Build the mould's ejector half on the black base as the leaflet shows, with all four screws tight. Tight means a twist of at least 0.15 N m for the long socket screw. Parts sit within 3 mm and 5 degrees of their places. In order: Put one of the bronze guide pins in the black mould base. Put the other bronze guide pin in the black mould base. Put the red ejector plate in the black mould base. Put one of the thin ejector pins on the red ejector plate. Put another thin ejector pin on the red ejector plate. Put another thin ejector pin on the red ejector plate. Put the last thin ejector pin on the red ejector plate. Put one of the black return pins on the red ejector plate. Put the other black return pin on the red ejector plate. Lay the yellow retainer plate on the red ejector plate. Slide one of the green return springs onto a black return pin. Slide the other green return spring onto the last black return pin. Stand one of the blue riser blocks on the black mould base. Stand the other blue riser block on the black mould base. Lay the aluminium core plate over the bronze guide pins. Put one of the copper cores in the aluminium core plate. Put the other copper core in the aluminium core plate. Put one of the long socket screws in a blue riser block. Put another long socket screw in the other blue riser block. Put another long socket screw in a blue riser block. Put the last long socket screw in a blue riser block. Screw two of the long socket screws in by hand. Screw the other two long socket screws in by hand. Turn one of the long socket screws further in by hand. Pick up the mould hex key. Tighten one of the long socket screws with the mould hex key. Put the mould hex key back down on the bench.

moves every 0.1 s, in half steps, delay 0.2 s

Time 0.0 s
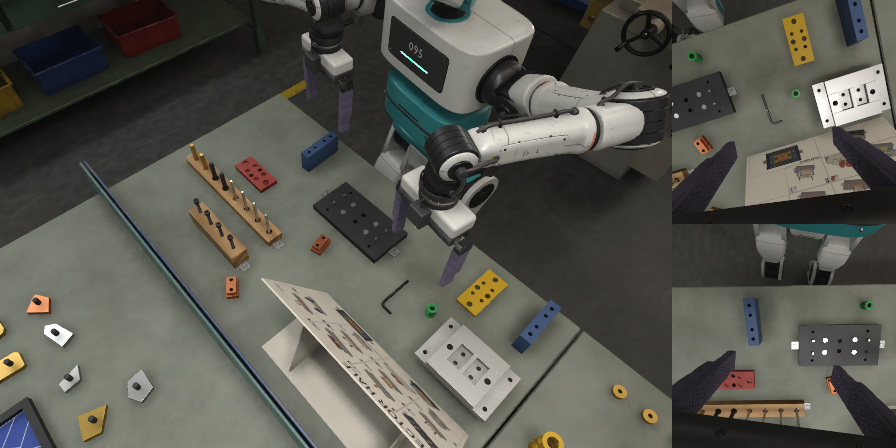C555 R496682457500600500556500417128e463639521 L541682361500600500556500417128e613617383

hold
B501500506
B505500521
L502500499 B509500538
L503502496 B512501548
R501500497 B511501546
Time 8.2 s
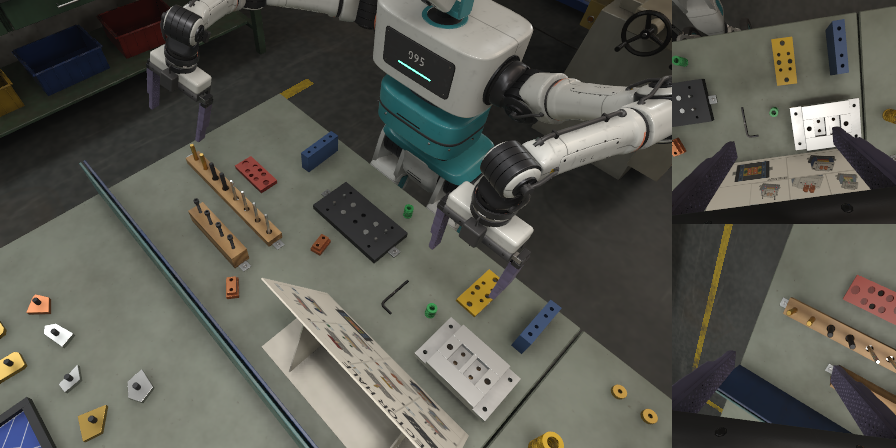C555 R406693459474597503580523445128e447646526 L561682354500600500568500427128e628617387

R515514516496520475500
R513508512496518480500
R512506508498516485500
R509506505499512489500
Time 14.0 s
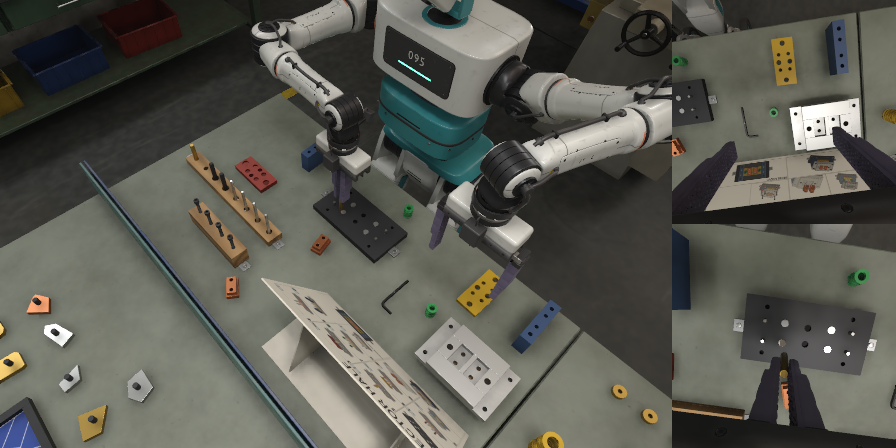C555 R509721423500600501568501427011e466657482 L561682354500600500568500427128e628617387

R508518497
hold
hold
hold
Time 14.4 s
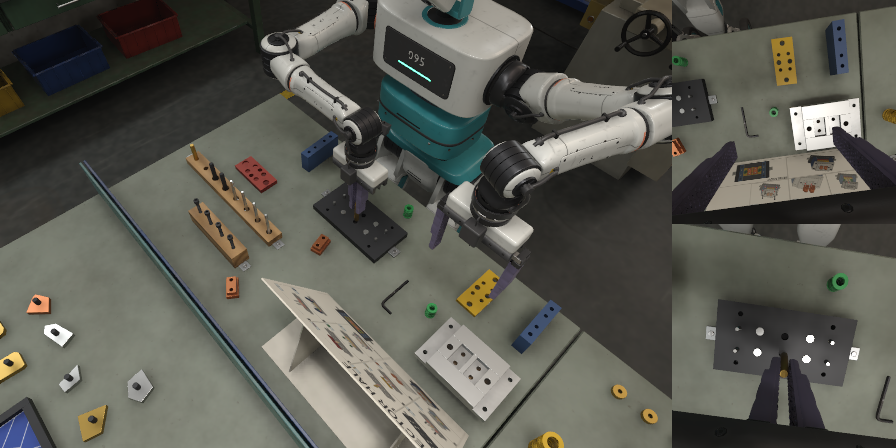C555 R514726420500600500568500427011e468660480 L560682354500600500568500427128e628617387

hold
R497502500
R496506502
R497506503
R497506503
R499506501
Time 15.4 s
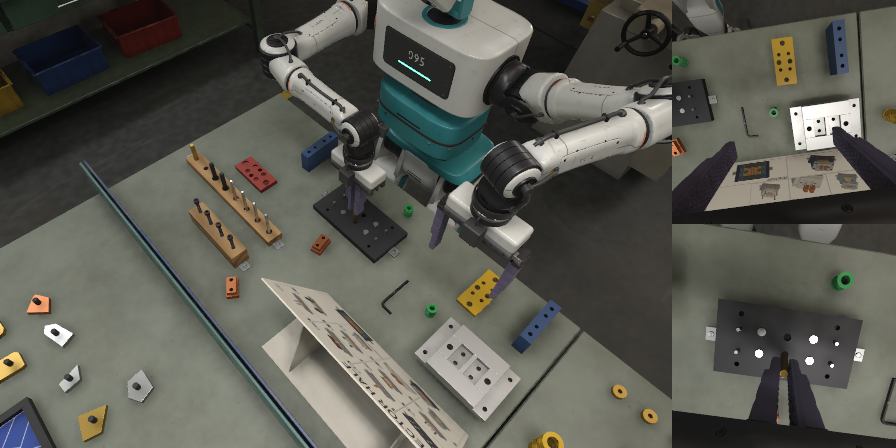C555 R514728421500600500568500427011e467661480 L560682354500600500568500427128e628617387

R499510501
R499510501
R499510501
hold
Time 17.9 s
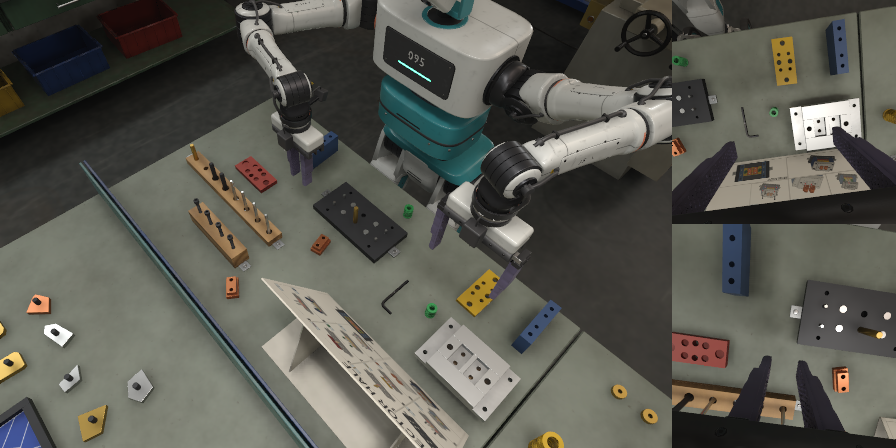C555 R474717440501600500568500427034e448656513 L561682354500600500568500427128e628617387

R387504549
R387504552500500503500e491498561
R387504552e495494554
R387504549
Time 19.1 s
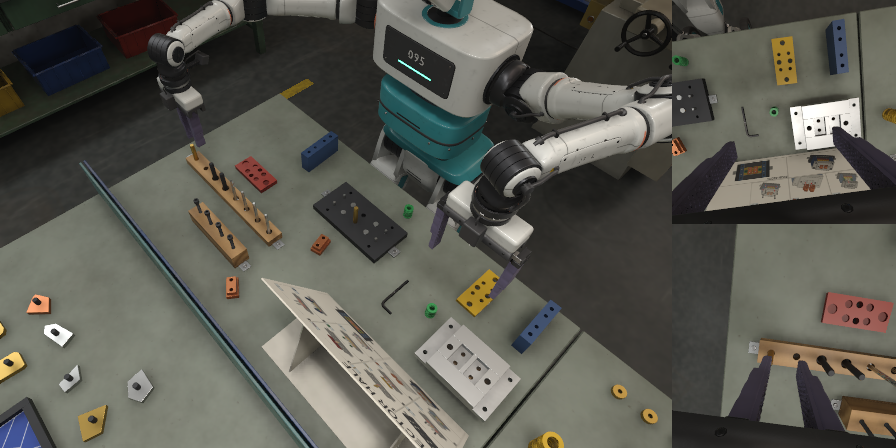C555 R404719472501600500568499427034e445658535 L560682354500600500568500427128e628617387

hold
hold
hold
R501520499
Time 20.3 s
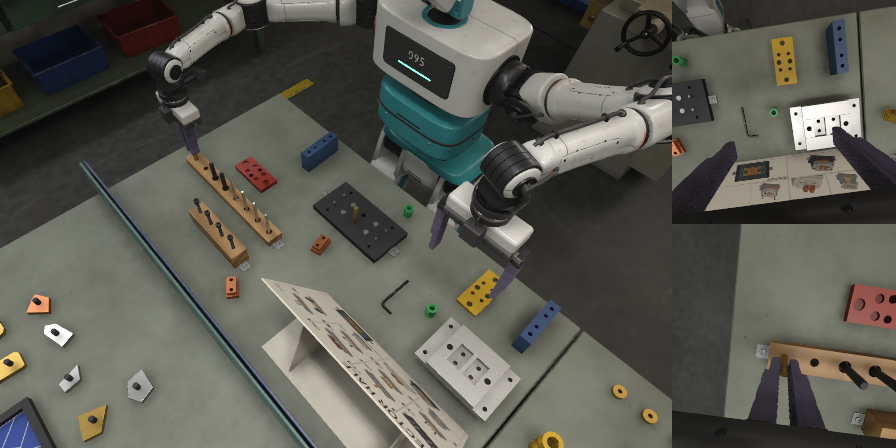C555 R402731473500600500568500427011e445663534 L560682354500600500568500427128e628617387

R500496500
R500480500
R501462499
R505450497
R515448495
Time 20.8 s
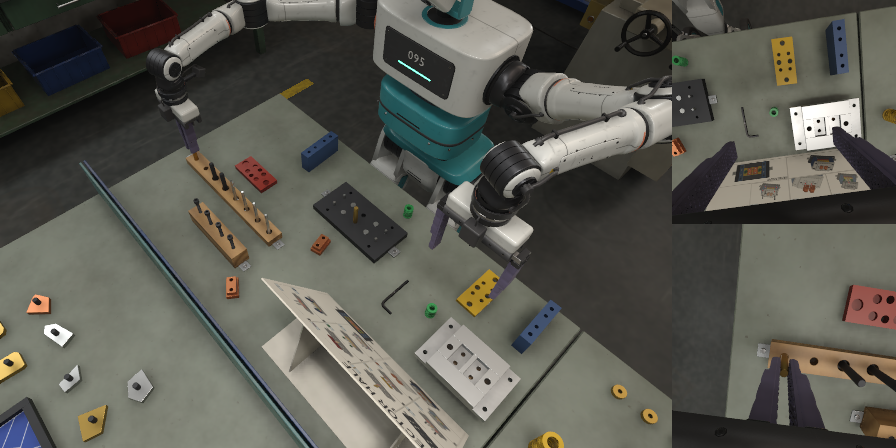C555 R402727473500600500568500427011e445661535 L560682354500600500568500427128e628617387

R540456485e500478506
R569468473e500482508
R594478463e500494506
R611486457e500496494
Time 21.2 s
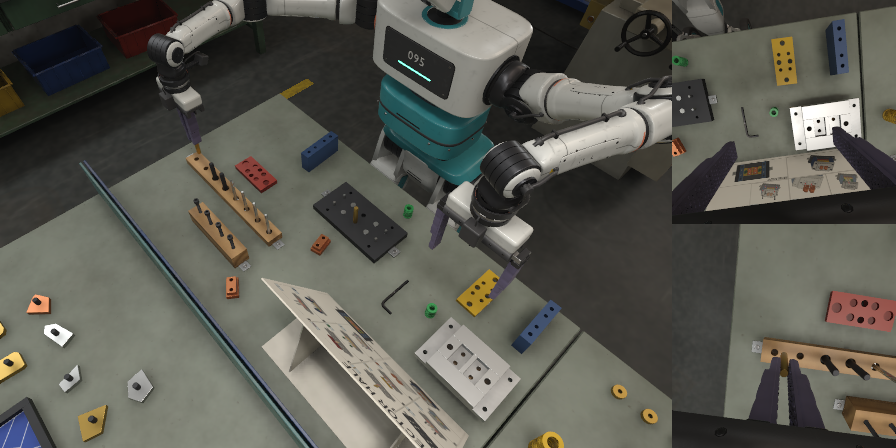C555 R411718469499600500568501427011e445657536 L560682354500600500568500427128e628617387

R619490454e501498487
R621490455e501494474
R619490454
R619488454
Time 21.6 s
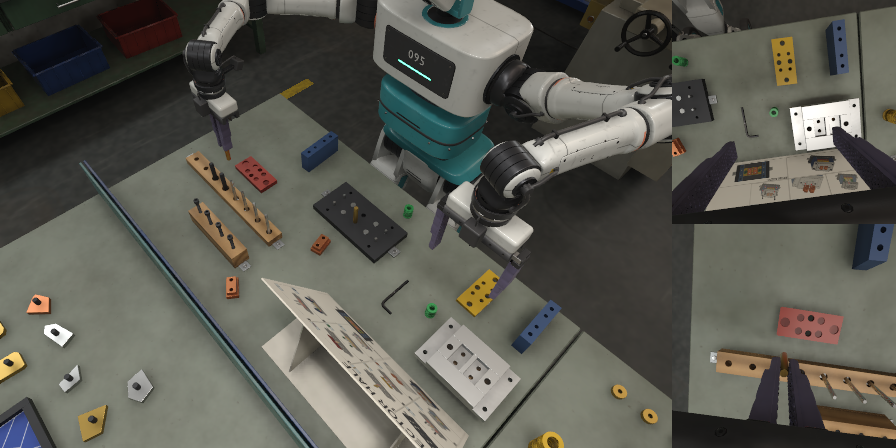C555 R435715460499600500568501427011e445656533 L561682354500600500568500427128e628617387

R621488452
R621490452
R619490454e513490434
R618490455e520484427
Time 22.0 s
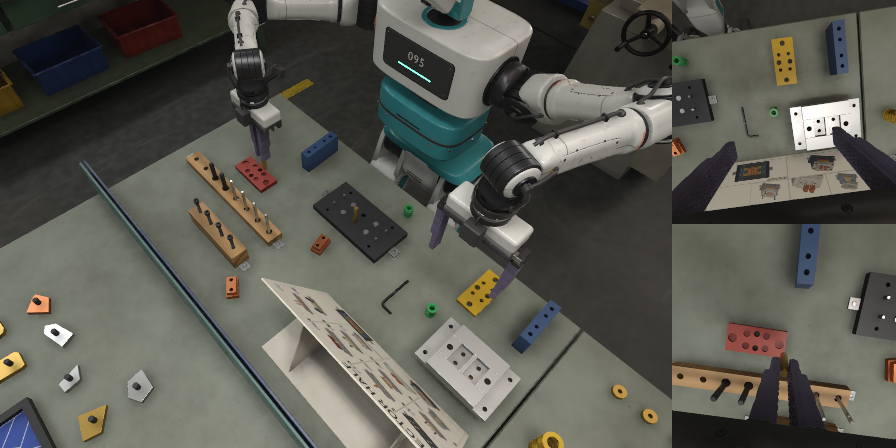C555 R461712449499600501568501427011e446655521 L560682354500600500568500427128e628617387

R618490455e525486423
R619490454e534490417
R619488454e542490414
R618488455e549488415
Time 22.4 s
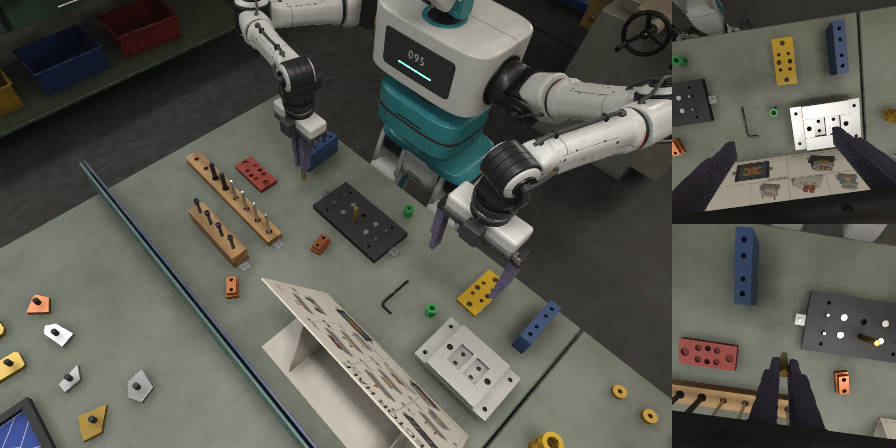C555 R487710439499600501568501427011e452652504 L560682354500600500568500427128e628617387

R615490455e554484422
R607494459
R583518470
R556542480
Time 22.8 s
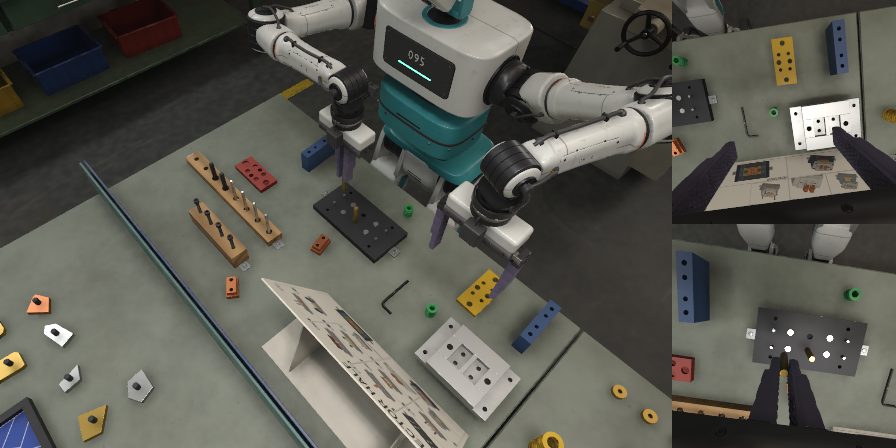C555 R512708429499600501568502427011e464649485 L561682354500600500568500427128e628617387

R525562490
R505566497
R500558500
R500540500
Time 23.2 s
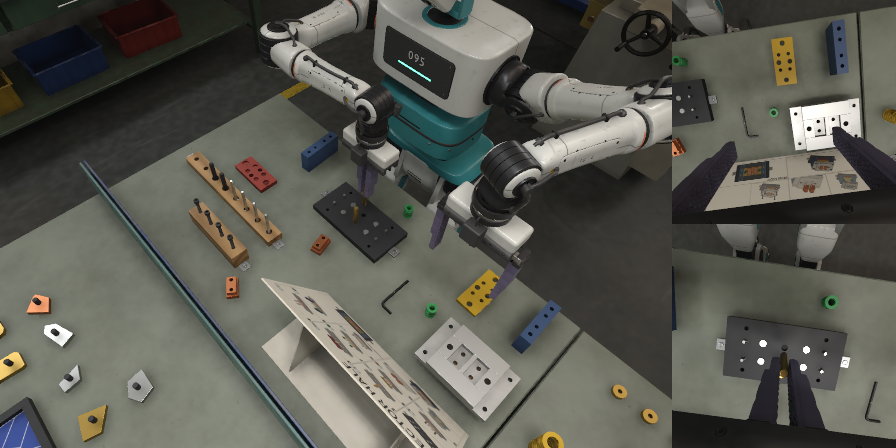C555 R519720426499600501568501427011e468655480 L560682354500600500568500427128e628617387

R500520500
R500506500
hold
hold
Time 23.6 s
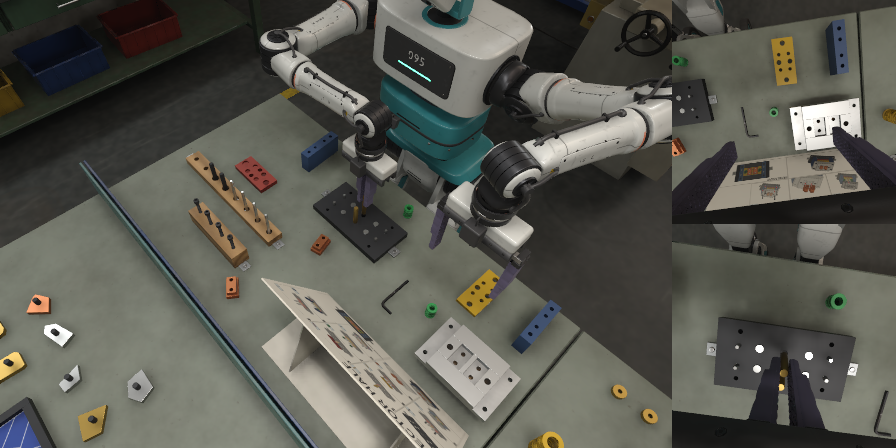C555 R519726426499600500568501427011e468658480 L560682354500600500568500427128e628617387

R500502500
R500506500
R501508501
R501510501
R500510500
R500508500
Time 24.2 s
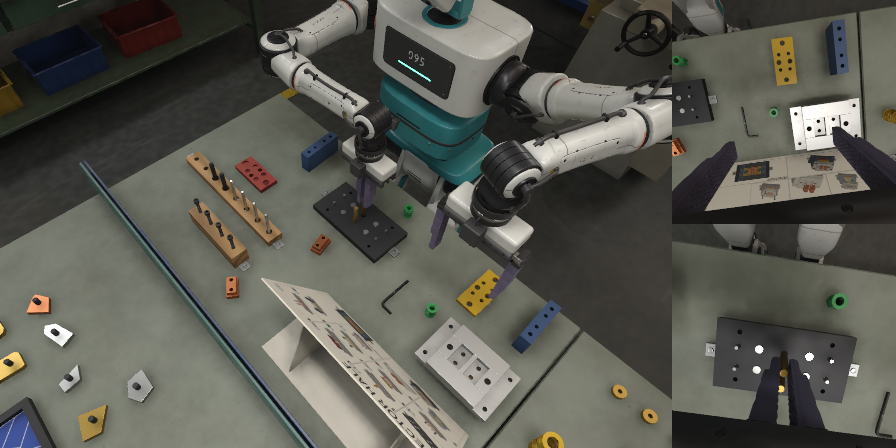C555 R519727426499600500568501427011e468659480 L560682354500600500568500427128e628617387

R500508500
R500510500
R500510500
R500508500
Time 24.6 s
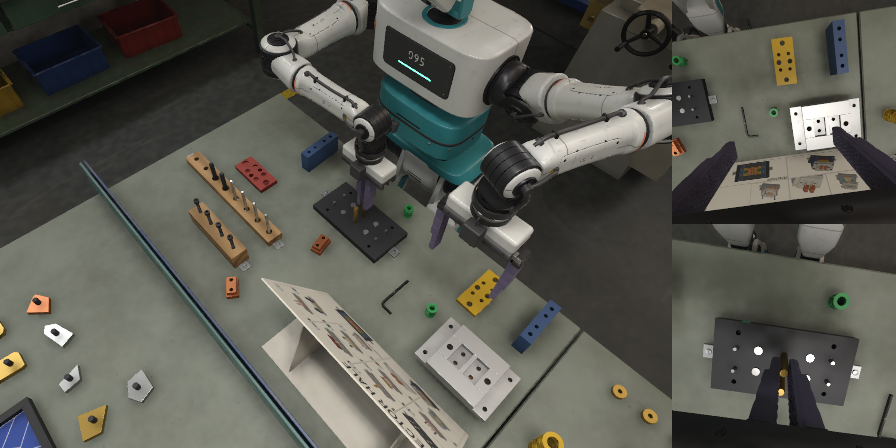C555 R519729426499600500568501427011e468660480 L560682354500600500568500427128e628617387

R500506500
hold
hold
hold
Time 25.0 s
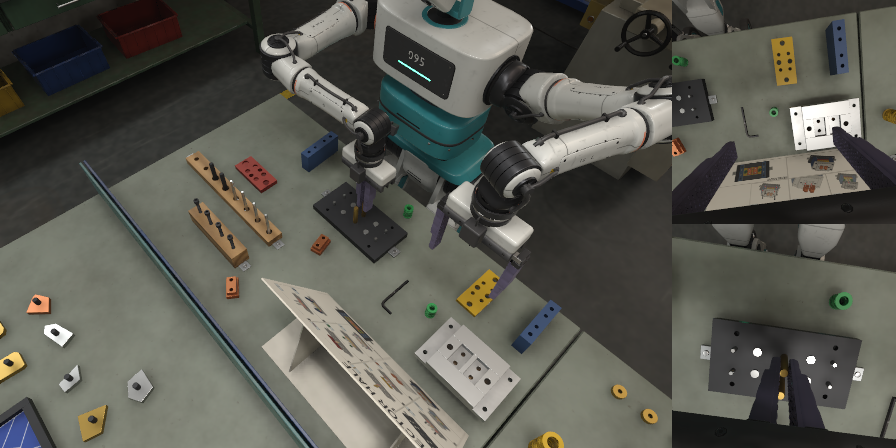C555 R519731426499600500568501427011e468661480 L560682354500600500568500427128e628617387

R500500500499500499513
hold
hold
hold
hold
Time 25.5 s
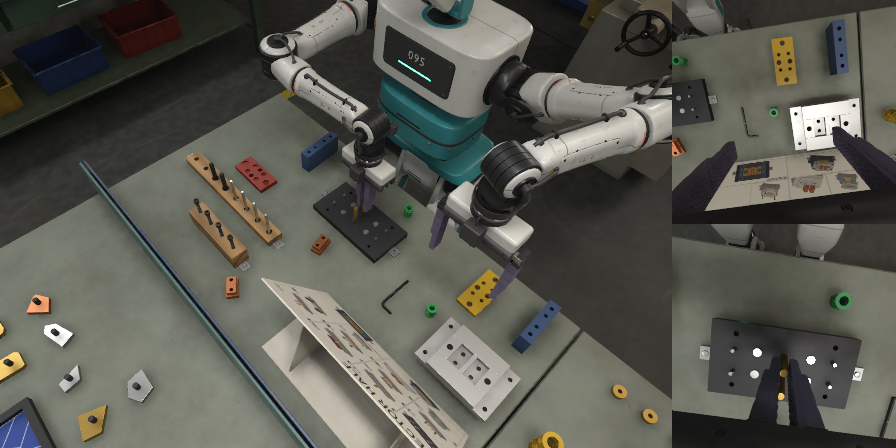C555 R519731426500600499568500427011e467661481 L560682354500600500568500427128e628617387

hold
R500486500
R500462500e501474499 Le500500500
R490442505500494500540e493466507
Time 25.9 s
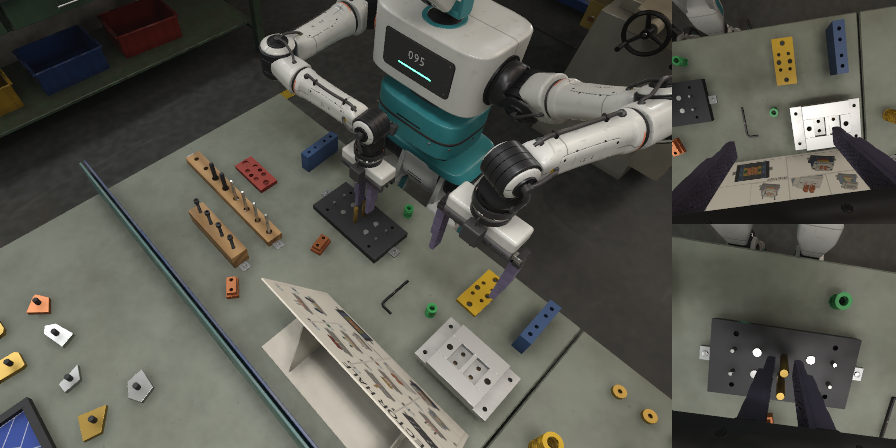C555 R519731426500600500568500427024e467661481 L560682354500600500568500427128e628617387

R474436514500484500540e483468519
R445456526501468499534e465482539
R413492540501448501500e446498567
R392518551501436501500e438516584
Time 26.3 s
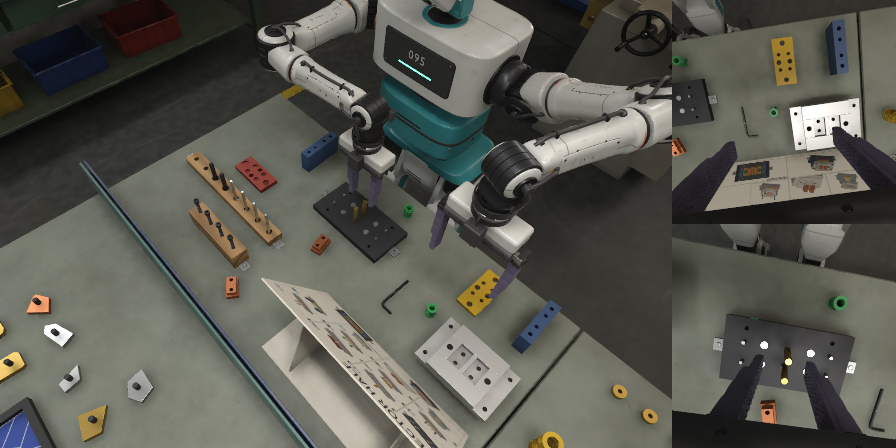C555 R515719428500600499575500433073e463654485 L561682354500600500568500427128e628616387

R385524553500432500500e443520591
R387522552500432500500e450516595
R388524553501432501500e460516593
R388524553501432501500e468514592
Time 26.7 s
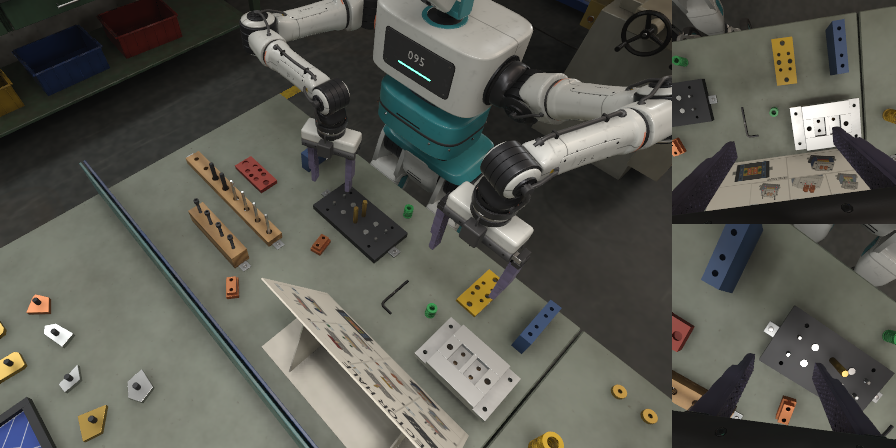C555 R492722439501600499597499475078e451658506 L560682354500600500568500427128e628617387

R385522553500432503500e477508589
R385522553500432503500e482506583
R387522552500432503500
R395526548501438501500
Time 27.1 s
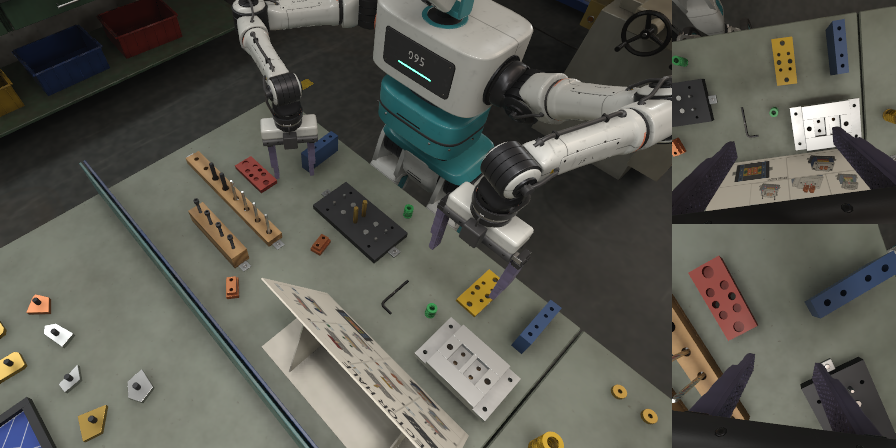C555 R468727451501600500597500526078e445660526 L561682354500600500568500427128e628617387

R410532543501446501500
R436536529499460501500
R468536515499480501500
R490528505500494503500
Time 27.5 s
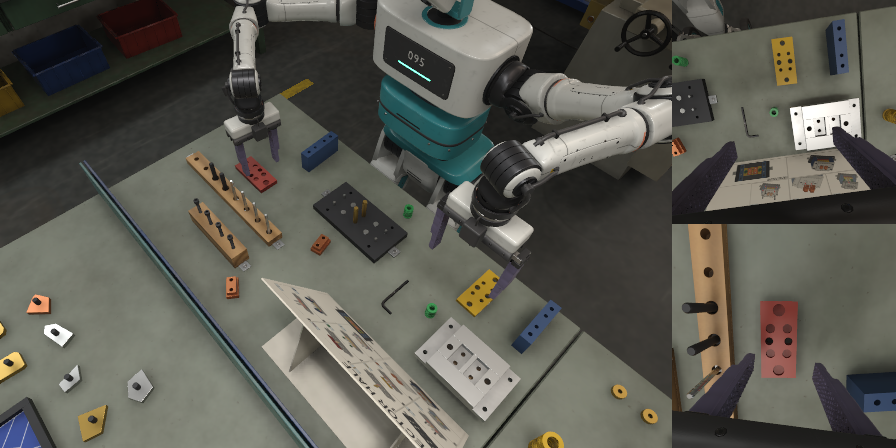C555 R447733461501600500577499564078e445664537 L560682354500600500568500427128e628617387

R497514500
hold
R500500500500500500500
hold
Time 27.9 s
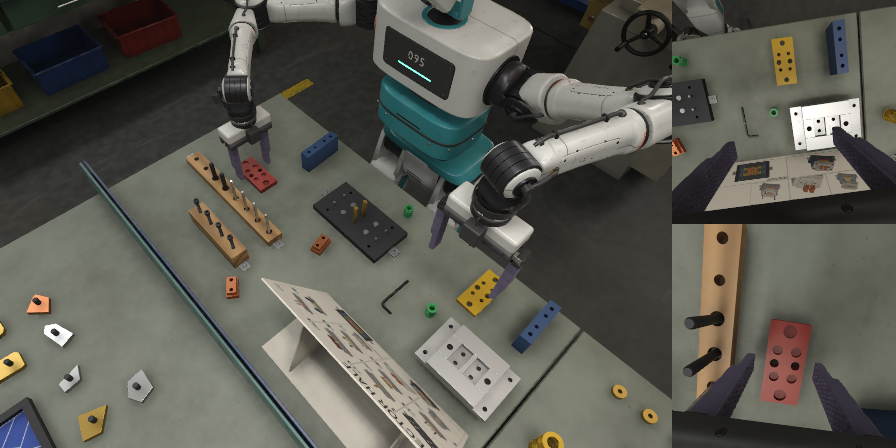C555 R444738463500600500573500568078e445665538 L561682354500600500568500427128e628617387

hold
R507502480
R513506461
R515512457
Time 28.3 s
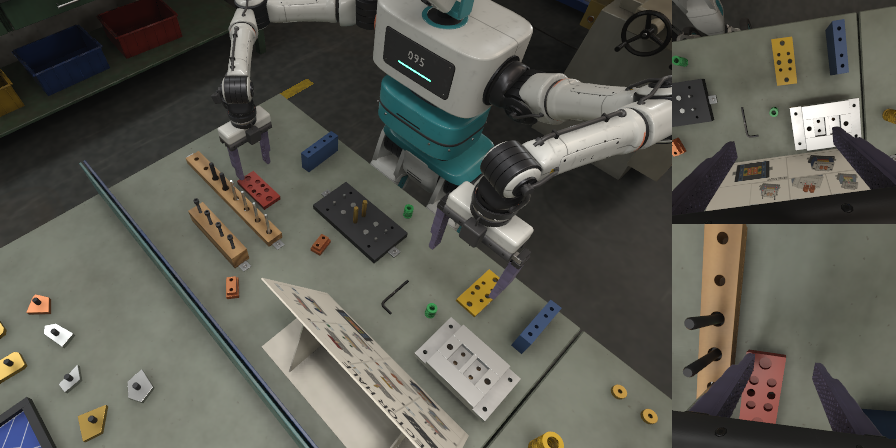C555 R444738462500600500573500568078e445665536 L560682354500600500568500427128e628617387

R514518464
R507524480
R501526493e501502493
R500518500e500498500
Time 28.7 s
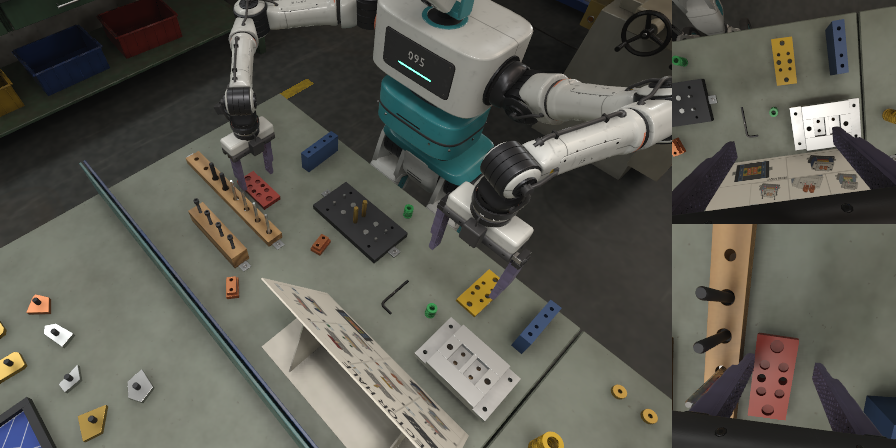C555 R447741454500600500573500568078e445667528 L561682354500600500568500427128e628617387

hold
hold
R500500500500500500460
R500500500500500500460
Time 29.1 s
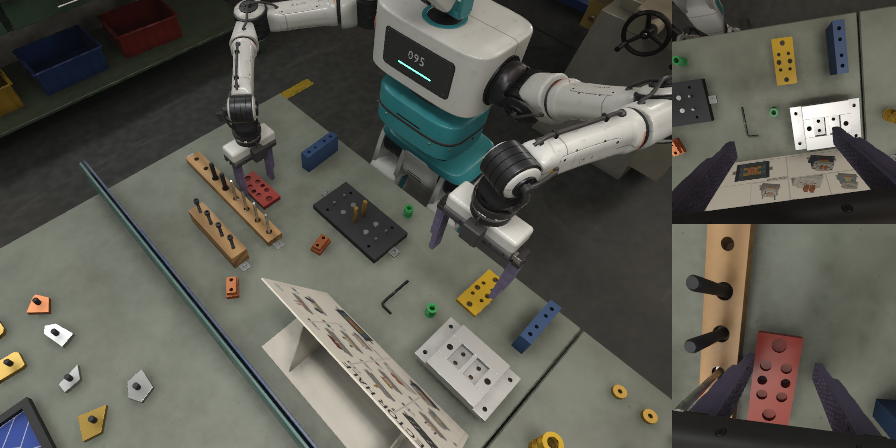C555 R447744453500600500573500568078e445667528 L560682354500600500568500427128e628617387

R500500500500500500460
R501500501500500500460
R501500501500500500490
R501500501501498499490
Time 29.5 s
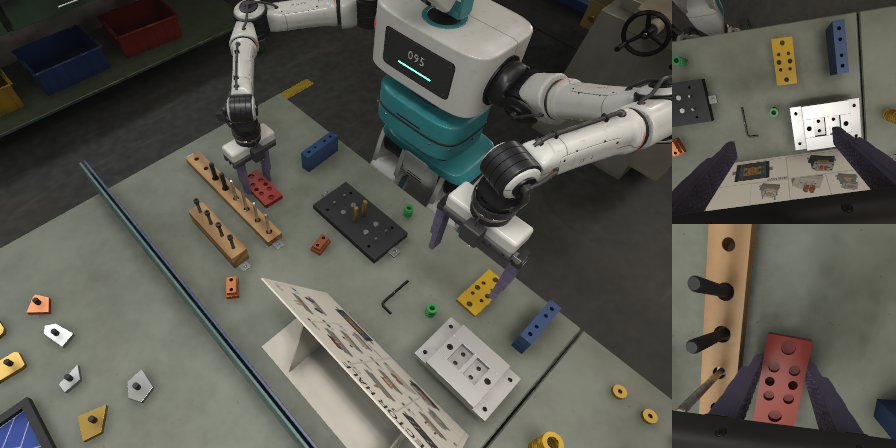C555 R447744453500600500573500568056e445667528 L560682354500600500568500427128e628617387

R500500500500498500490
R500500500500500500500
hold
hold
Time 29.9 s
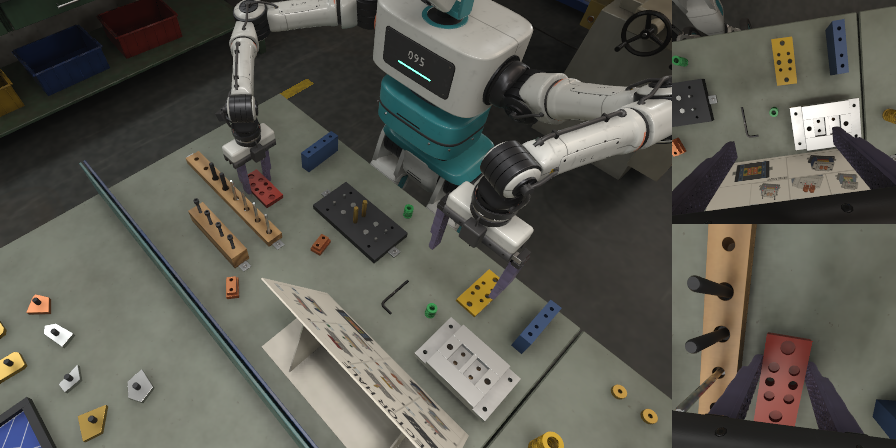C555 R447744453500600500573500569056e445667528 L560682354500600500568500427128e628617387

hold
hold
R500474500
R500448500
R500422497
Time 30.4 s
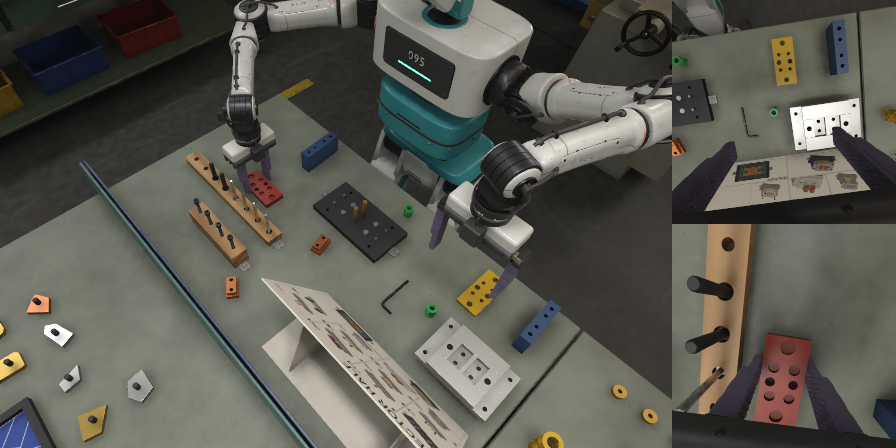C555 R447744454500600500573500568056e445667528 L560682354500600500568500427128e628617387

R501408499
R501402499
R505408497
R526422489
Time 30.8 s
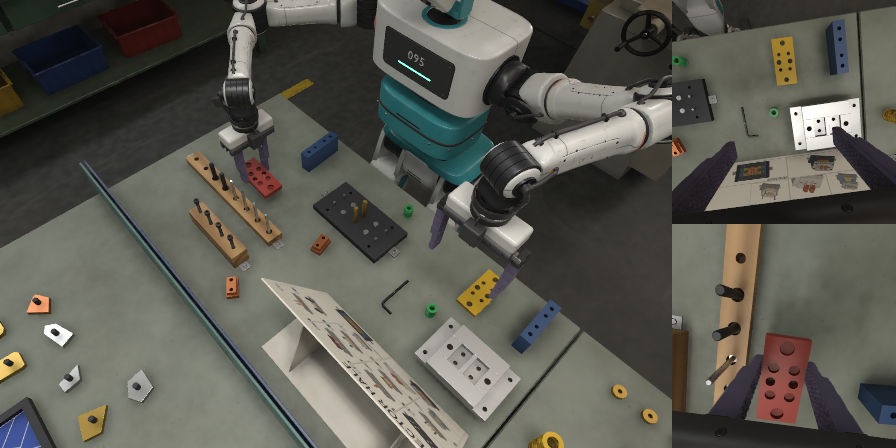C555 R447727454500600500573500568056e445660528 L560682354500600500568500427128e628617387

R553440477e505468470
R586470464e509478454
R609494456e513490437
R619506451e517500430
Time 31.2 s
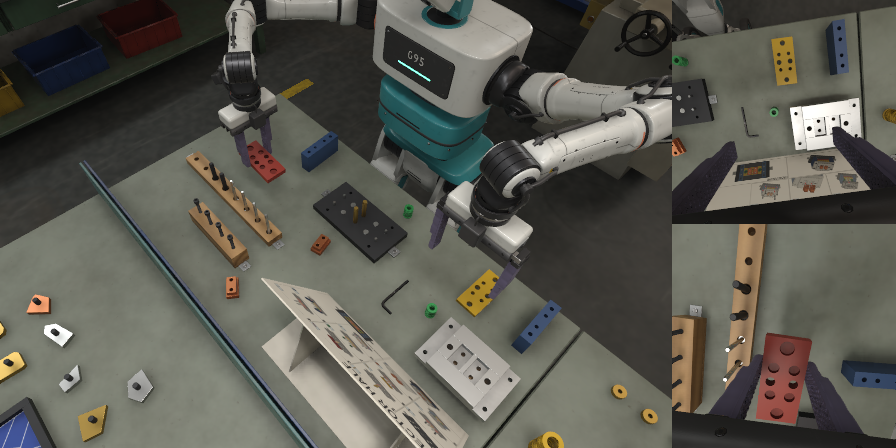C555 R455713450500600500573500568056e446654522 L560682354500600500568500427128e628617387

R619508451e524500422
R619508451e531502418
R619508451e539500414
R619506451e546498415
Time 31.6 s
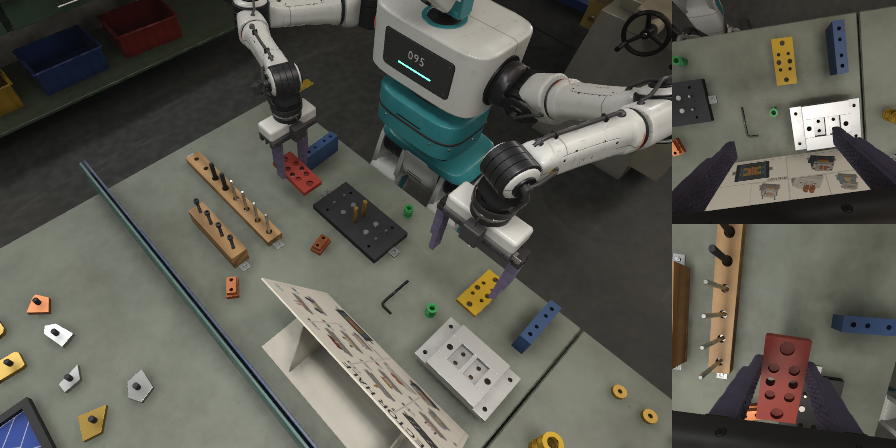C555 R480715439499600501573500568056e451654505 L560682354500600500568500427128e628617387

R616506454e553502416
R607506456e554500428
R590512462e550502440
R557520476e533510463
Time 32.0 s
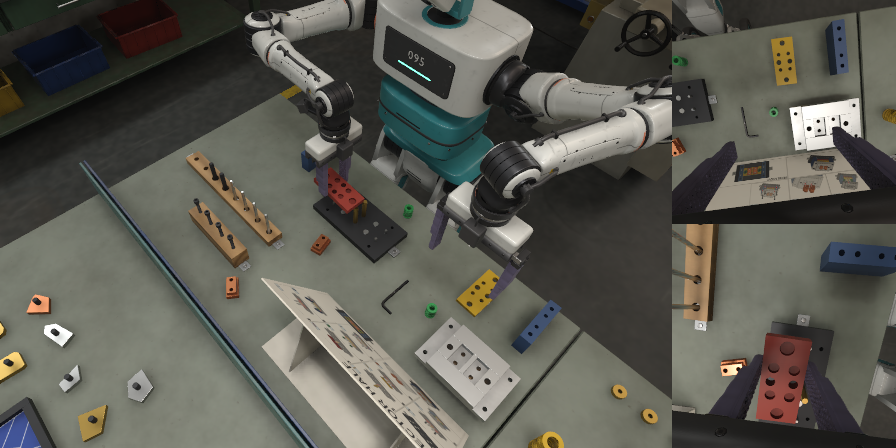C555 R506717428499600501573500568056e463654486 L560682354500600500568500427128e628617387

R526522489e513512485
R508516497e503508497
hold
hold
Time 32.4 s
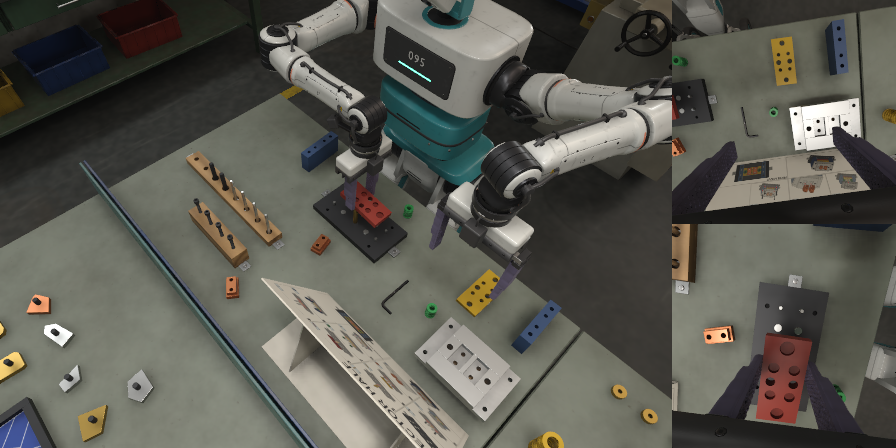C555 R516722424499600500573500568056e468656480 L560682354500600500568500427128e628617387

hold
hold
R499496501500500497500
R500496503498500496500
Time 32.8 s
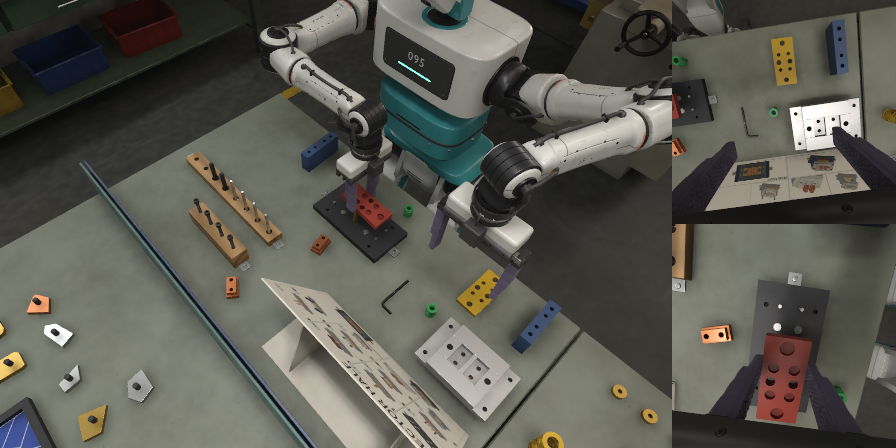C555 R517722423499600500573500568056e468656480 L560682354500600500568500427128e628617387

R500500503
R501504501
R500508500
R500508500
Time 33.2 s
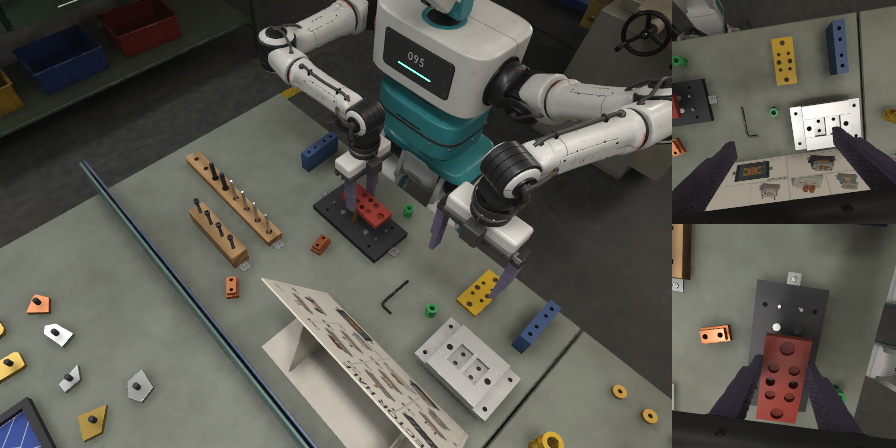C555 R516723424501600500573499568056e467657481 L560682354500600500568500427128e628617387

R500508500
R501508501
R500514503
R500496500500500500500
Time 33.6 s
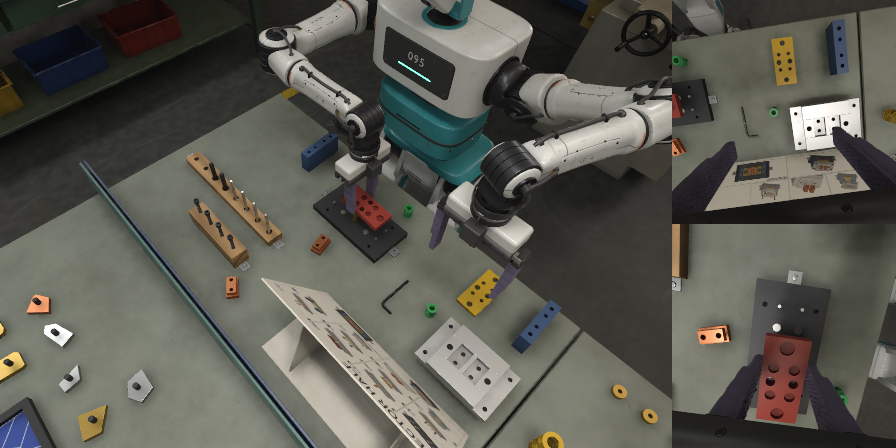C555 R517725424501600499573500568056e467658481 L561682354500600500568500427128e628617387

R499496501
hold
hold
hold
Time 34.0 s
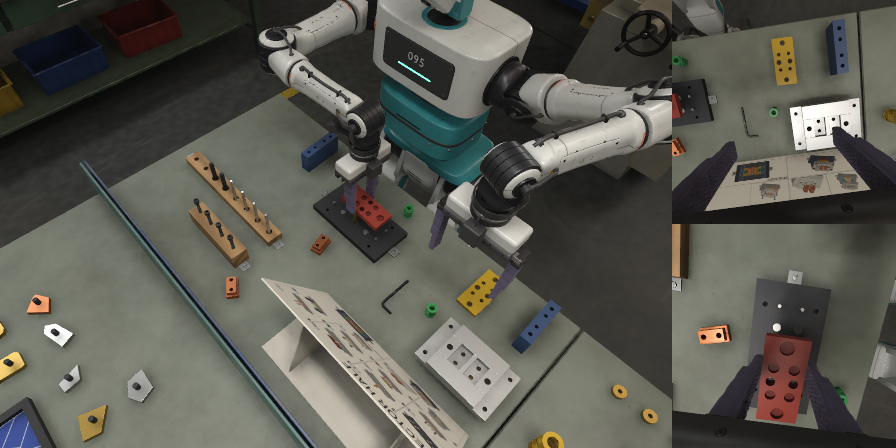C555 R517725424501600499573500568056e467658481 L560682354500600500568500427128e628617387

hold
hold
R500494503
R500494503501500499500
R499494501501502499500
